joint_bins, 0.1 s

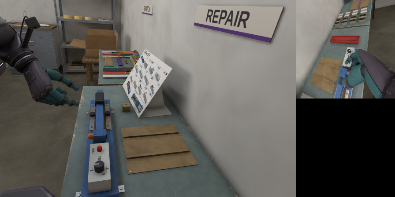R joints 73 41 58 148 33 -52 39, 416 -115 264, 76 27 -59, 6 -94 -34, 29, tips 15 16 124, 15 77 126, 6 43 74, -10 40 66, -21 39 60. Torso joints 823. Base. Camera 497 -621 511, 25 86 -45, 97 -24 8

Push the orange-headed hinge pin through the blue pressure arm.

done
